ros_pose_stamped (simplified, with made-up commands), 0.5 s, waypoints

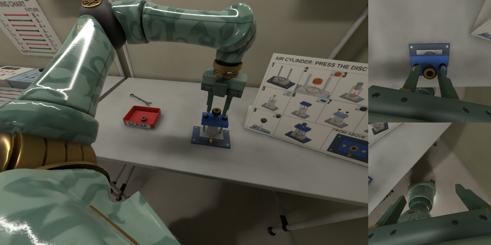R 464 -227 264, 0 0 -100, 0 -100 0, 110. L 494 188 142, 0 0 -100, 30 -95 0, 40. Base. Head 42 44. Camera 183 55 393, 54 48 -69, 67 -75 0
right_pose: {position: {x: 0.4639, y: -0.2272, z: 0.2636}, orientation: {x: 1.000, y: 0.000, z: -0.002, w: 0.000}}
right_gripper: {position: 0.1100}
left_pose: {position: {x: 0.4943, y: 0.1881, z: 0.1416}, orientation: {x: 0.988, y: 0.152, z: 0.000, w: 0.001}}
left_gripper: {position: 0.0396}
base: {forward: 0.0000, left: 0.0000, turn_left: 0.000}
head: {pan: 0.729, tilt: 0.765}

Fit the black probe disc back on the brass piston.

right_pose: {position: {x: 0.4639, y: -0.2272, z: 0.2633}, orientation: {x: 1.000, y: 0.000, z: -0.002, w: 0.000}}
left_pose: {position: {x: 0.4923, y: 0.1925, z: 0.1589}, orientation: {x: 0.988, y: 0.152, z: 0.000, w: 0.001}}
base: {forward: 0.0000, left: 0.0001, turn_left: 0.000}
